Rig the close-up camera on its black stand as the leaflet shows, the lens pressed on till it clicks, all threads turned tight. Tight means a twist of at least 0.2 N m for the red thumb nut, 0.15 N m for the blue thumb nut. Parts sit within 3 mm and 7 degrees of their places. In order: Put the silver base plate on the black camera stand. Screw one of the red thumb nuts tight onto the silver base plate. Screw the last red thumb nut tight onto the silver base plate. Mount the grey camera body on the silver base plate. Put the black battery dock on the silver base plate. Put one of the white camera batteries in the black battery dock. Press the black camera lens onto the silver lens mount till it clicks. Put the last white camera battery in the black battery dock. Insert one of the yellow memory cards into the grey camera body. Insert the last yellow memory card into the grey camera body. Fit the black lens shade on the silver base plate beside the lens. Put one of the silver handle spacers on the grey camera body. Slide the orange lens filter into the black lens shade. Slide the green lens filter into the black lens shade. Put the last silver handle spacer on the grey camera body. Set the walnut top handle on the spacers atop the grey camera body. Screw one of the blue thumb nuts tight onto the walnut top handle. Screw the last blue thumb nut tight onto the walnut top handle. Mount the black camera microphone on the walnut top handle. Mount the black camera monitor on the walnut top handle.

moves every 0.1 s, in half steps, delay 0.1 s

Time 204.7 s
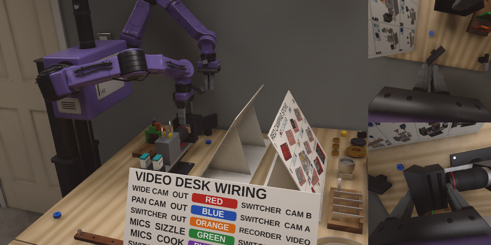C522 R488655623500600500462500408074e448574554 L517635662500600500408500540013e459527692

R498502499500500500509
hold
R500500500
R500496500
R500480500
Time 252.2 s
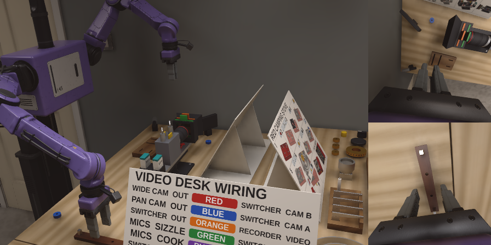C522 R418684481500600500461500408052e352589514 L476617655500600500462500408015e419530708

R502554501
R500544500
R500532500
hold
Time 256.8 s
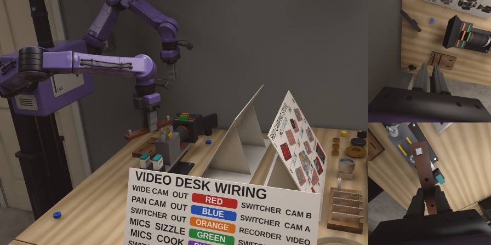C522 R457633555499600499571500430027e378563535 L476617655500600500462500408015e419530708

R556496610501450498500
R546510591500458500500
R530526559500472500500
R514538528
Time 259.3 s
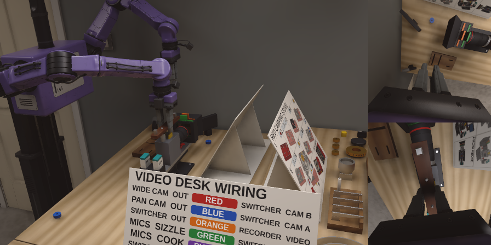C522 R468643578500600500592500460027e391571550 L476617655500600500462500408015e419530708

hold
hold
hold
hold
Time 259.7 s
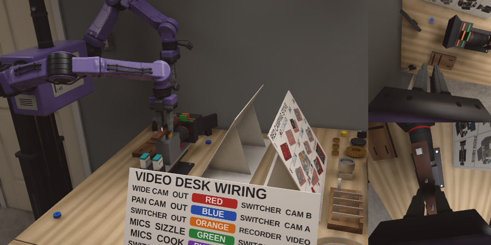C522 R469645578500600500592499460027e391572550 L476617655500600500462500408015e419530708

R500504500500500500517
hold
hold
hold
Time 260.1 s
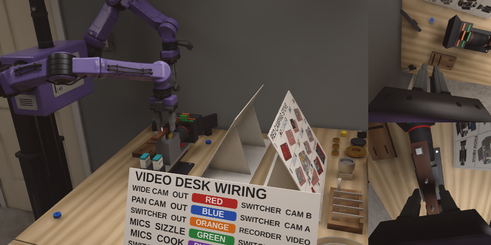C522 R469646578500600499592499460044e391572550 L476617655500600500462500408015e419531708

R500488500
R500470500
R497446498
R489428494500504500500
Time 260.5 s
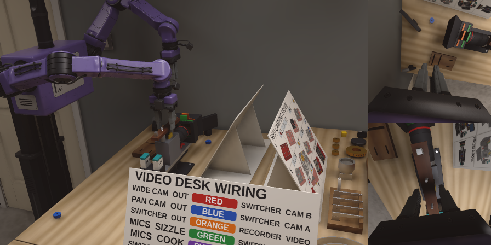C522 R469643578500600500592499460044e391571550 L476617655500600500462500408015e419530708

R466432481500514500500
R431458459500528500500
R401488438500540500507
R382508426500548500500
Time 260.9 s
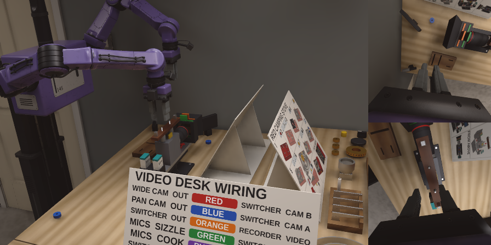C522 R462633574501600499588499452047e386565545 L477617655500600500462500408015e419531708

R378514423502552501500
R377516424500552503500
R377516427500552503500
R377518427500550503500
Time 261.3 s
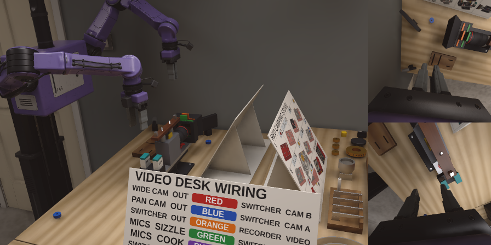C522 R440636560501600499568499426051e365562526 L476617655500600500462500408015e419531708

R377518427499550502500
R377518424499550502500
R377518424499552502500
R377516424500552503500
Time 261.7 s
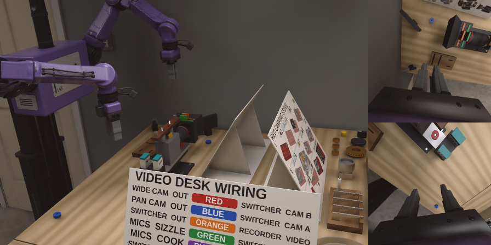C522 R422638549501600499547498412051e349564518 L476617655500600500462500408015e419531708

R378516425500552503500
R378516425500552503500
R378518425500552503500
R378518425499550502500
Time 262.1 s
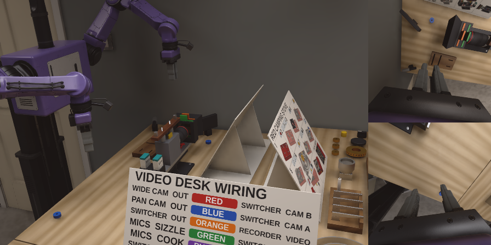C522 R399641535501600499516499401051e319577512 L476617655500600500462500408015e419531708

R380526429499550502500
R383536432500548503500
R394560438500544503500
R411586448499538504500
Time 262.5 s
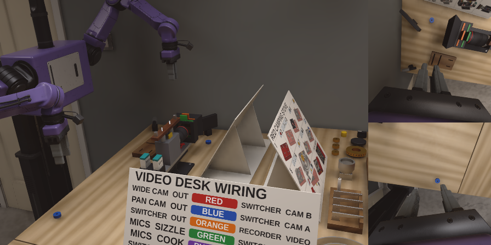C522 R380646524501600500488500401051e297603519 L476617655500600500462500408015e419531708

R435612462499526504500
R462628478498516503500
R481632488
R492624494
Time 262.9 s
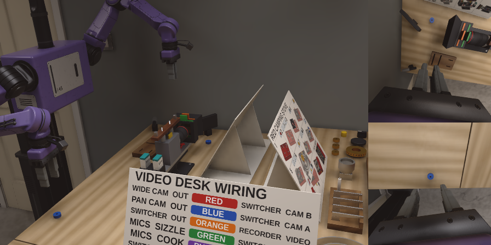C522 R372663520500600500477500403051e289611526 L476617655500600500462500408015e419531708

R497606498
R497584500
R497558500
R498532499
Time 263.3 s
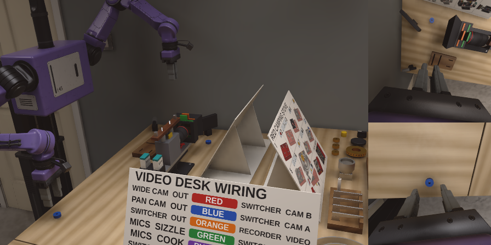C522 R371681519500600500476499403051e289615528 L476617655500600500462500408015e419530708

R500514500500500500500
hold
hold
hold
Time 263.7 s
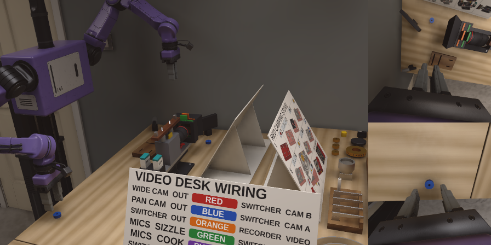C522 R371683519500600500476499403051e289616528 L476617655500600500462500408015e419530708

R501516498
R503534500500498500500e505516504
R503550500
R500552500
R500542500
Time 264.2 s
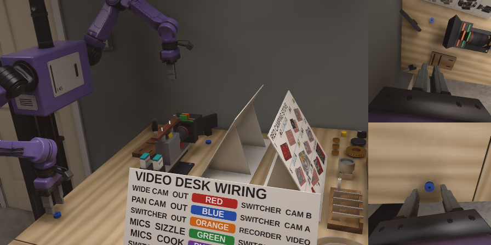C522 R372688519499600500477500403051e290618529 L476617655500600500462500408015e419531708

R500530500
R500516500
hold
R500502500
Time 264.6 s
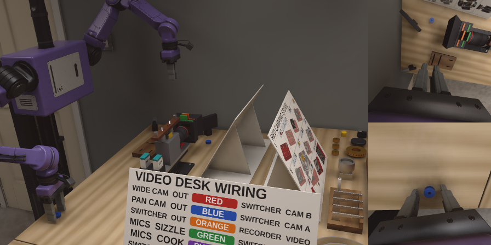C522 R372693519499600500477499403051e291620529 L476617655500600500462500408015e419531708

hold
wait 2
R500500500500500500460
R500500500500500500460
R500500500500500500460
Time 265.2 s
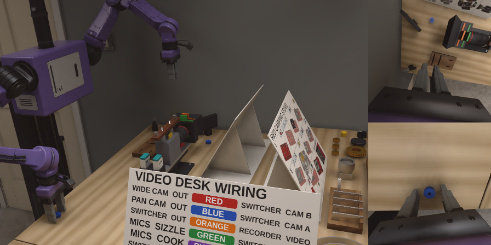C522 R372693519500600500477499403049e291620529 L476617655500600500462500408015e419531708

R500500500500500500490
R500486500500500500490
R500462500500500500490
R500428500
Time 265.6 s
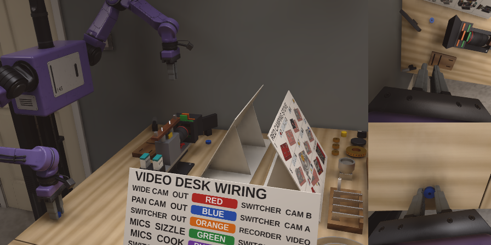C522 R372693519500600500477500403026e291620529 L476617655500600500462500408015e419531708

R499398502
R506376505500496500500
R514368511500490500500e508464481
R534374521502474501500
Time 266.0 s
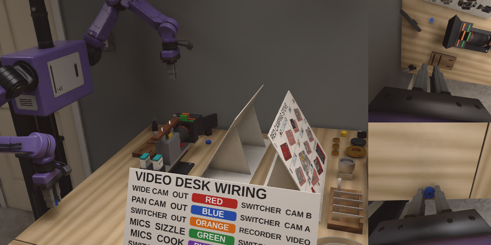C522 R372676519501600499478499402026e289613527 L476617655500600500462500408015e419531708

R558388533500456503500
R583410547500438503500
R598432553500426503500
R605448557502420501500e634310442
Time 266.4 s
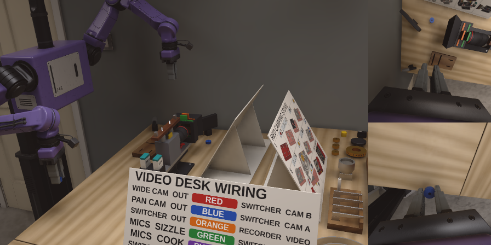C522 R380659524500600499498499400026e297604520 L476617655500600500462500408015e419531708

R610456558503418500500e647308470
R613460563504416498500
R617462568504414498500
R620462568502412497500 L500500500
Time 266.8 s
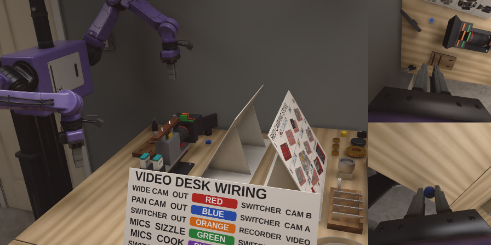C522 R400651534498600499548500413026e327569513 L476617655500600500462500408015e419530708

R620462568501412498500
R620462568501412498500
R620462568503412500500
R618462567503412500500
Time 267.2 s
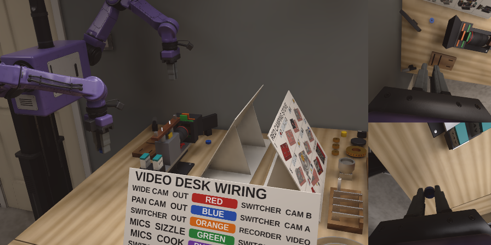C522 R419644545498600498585501447026e349560519 L477617655500600500462500408015e419530708

R618462567503412500500
R616462565501412498500
R618462567501410498500
R618462564502412497500
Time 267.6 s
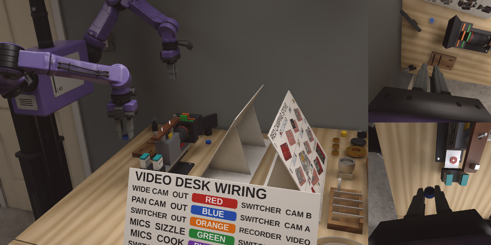C522 R439638555498600499600502494026e367557529 L476617655500600500462500408015e419530708

R618462564501412498500
R610470560501418498500
R598484553501426498500
R575504541501444498500
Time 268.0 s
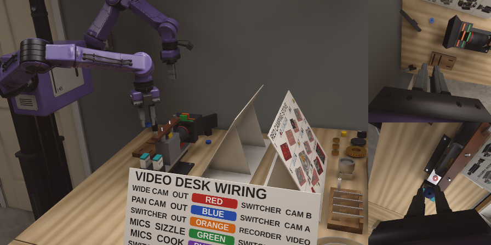C522 R458632566499600499591502542026e382560543 L477617655500600500462500408015e419530708

R544524522500466497500
R519532508
R504526498
hold
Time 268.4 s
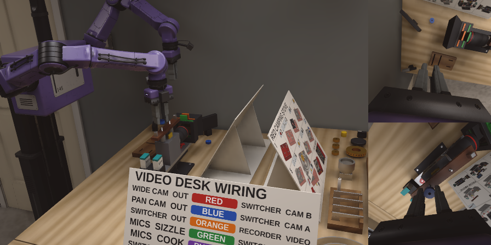C522 R465636570499600499581501559026e387564547 L477617655500600500462500408015e419530708

hold
hold
hold
R500504503502500501500
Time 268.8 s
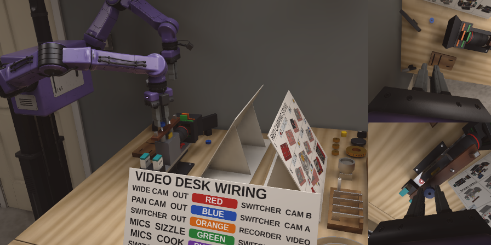C522 R465637569500600499581501559026e387564547 L476617655500600500462500408015e419531708

R499510504503500500500
R499514504
R499516502
R500516500
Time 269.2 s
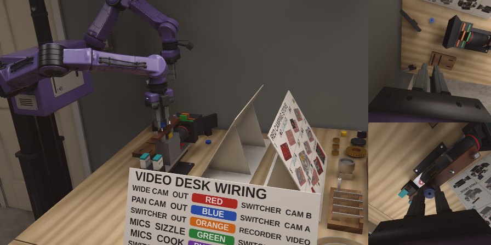C522 R465638570500600500581500559026e387565546 L476617655500600500462500408015e419531708

R500514500
R500510500
hold
hold
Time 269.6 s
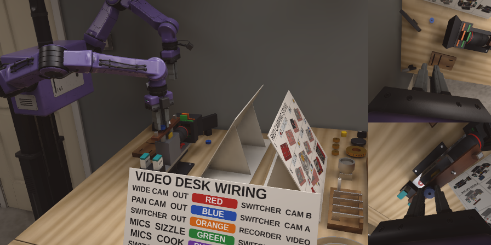C522 R465640570500600500581500559026e387566546 L476617655500600500462500408015e419530708

R499504502499548502500
R499504502499596502500
R500504500499634502500
R500504500499646502500
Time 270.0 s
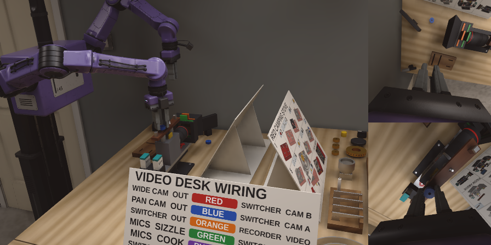C522 R465640570500600500591500542026e387566546 L476617655500600500462500408015e419531708

R499504502499650502500
R499504502499650502500e501492508
R499504502499650502500
R499504502500650500500
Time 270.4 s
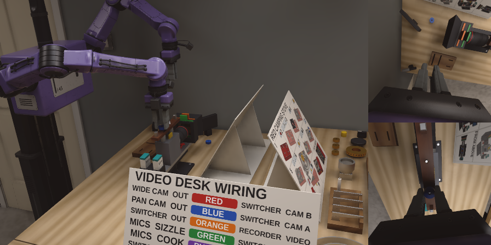C522 R465640570500600500592500460026e387565546 L476617655500600500462500408015e419530708

R499502502500652500500
R499502502500650500500
R499502502500650500500
R499502502500650500500
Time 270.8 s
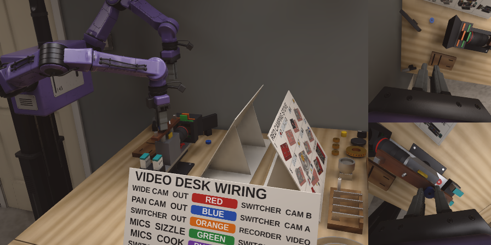C522 R465640570500600499529500404026e387564547 L476617655500600500462500408015e419530708

R499502502500650500500
R499502502500650500500e501492508
R499502502500650500500
R499502502498650499500
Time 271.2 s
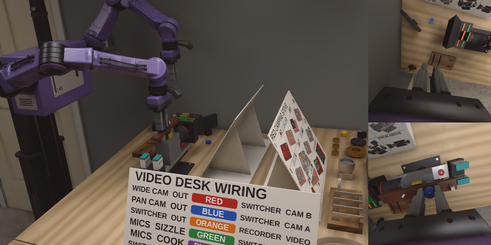C522 R465640570500600500438500422026e387563548 L476617655500600500462500408015e419531708

R499502502498650499500
R500502503498648499500
R500502503500648500500
R500502503500648500500
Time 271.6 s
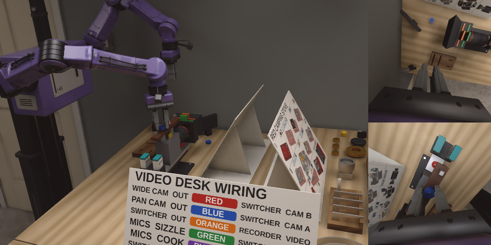C522 R465640570500600499400500496026e388562549 L476617655500600500462500408015e419531708

R500502503500650500500
R500502503498650499500e501488511
R500502503498650499500
R502502501498640499500
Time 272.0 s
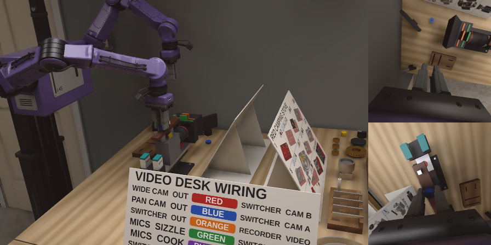C522 R465640570499600500424500565026e388561550 L476617655500600500462500408015e419531708

R502502501498600499500
R502502501498554499500
hold
hold
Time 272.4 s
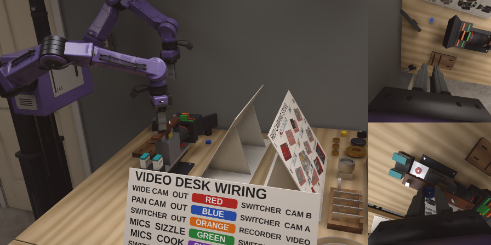C522 R465640570499600500480500598026e388560551 L476617655500600500462500408015e419530708

hold
hold
R502502501500450500510
R502500501500402500500
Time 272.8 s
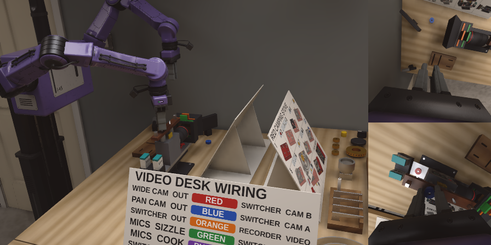C522 R465640570499600500476500597036e388560551 L476617655500600500462500408015e419530708

R500500500500362500500
R498498499500350500500
R498498499500348500500
R501498498500348500500
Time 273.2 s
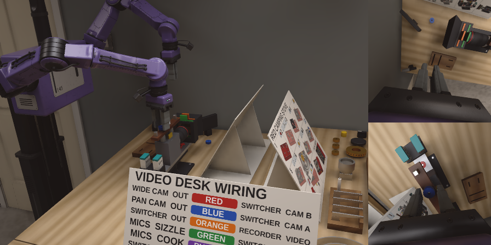C522 R465641570499600500419500559036e388561550 L477617655500600500462500408015e419530708

R502500501500348500500e500504497
R500500500500346500500
R500500500500346500500
R500500500502346501500
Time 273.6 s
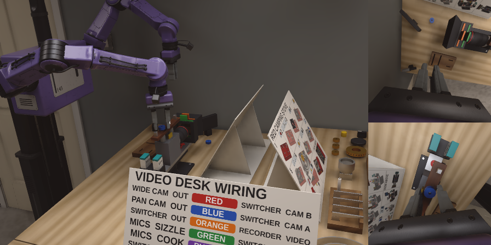C522 R465640570500600499407500464036e387562549 L477617655500600500462500408015e419530708

R500500500502348501500
R500500500500348500500
R500500500500348500500
R498500499500346500500
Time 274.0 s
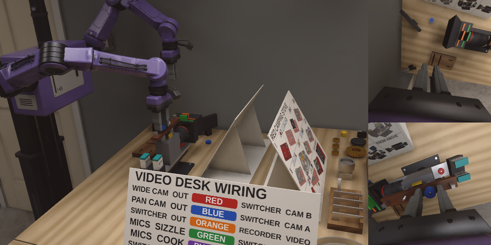C522 R465640570500600499468499405036e387564548 L477617655500600500462500408015e419530708

R498500499502346501500
R500500500502346501500
R500500500500348500500e502500501
R500500500500348500500
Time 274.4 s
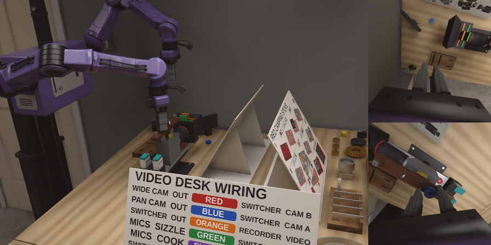C522 R465640570499600500543500410036e387565547 L476617655500600500462500408015e419530708

R500500500500348500500
R499498502502346501500
R500498500502346501500
R500500500502348501500
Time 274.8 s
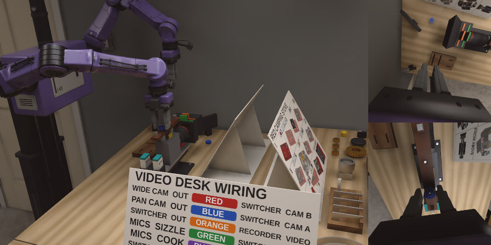C522 R465640570500600500597500476036e387565547 L476617655500600500462500408015e419531708

R500500500500348500500
R500500500500348500500
R500500500500346500500
R498500499499354502500
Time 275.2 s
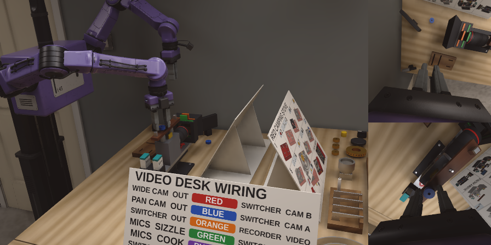C522 R465640570500600500580500559036e387566546 L477617655500600500462500408015e419531708

R498500499499396502500
R500500500500444500500
hold
hold
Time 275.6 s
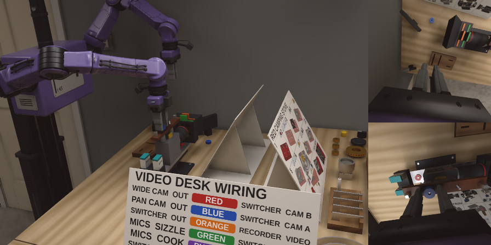C522 R465640570500600499536501593036e387566546 L477617655500600500462500408015e419531708

hold
R500500500500550500464
R498500499500598500500e501492506
R499500502500638500500
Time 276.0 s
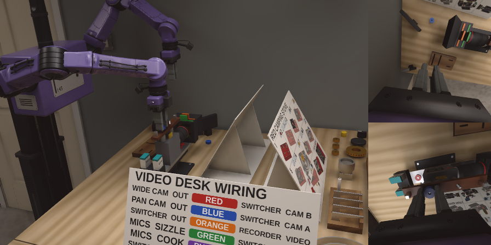C522 R465640570500600499546501589025e387566546 L476617655500600500462500408015e419531708

R499500502500650500500
R499500502500652500500
R499500502500654500500
R499500502500652500500
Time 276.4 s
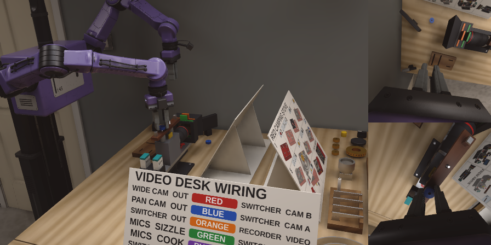C522 R465641570500600499599500513025e387565546 L476617655500600500462500408015e419531708

R500500500500654500500
R500500500500652500500
R500500500498654499500
R500500500498652499500
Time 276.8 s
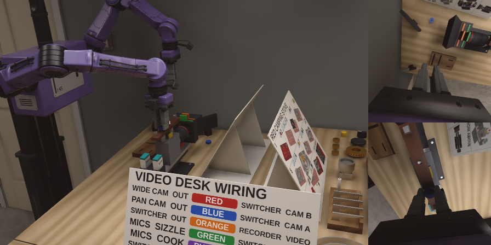C522 R465641570500600500573500432025e387565547 L476617655500600500462500408015e419531708

R500500500498654499500e501488508
R500500500498652499500
R500500500498654499500
R500500500498652499500
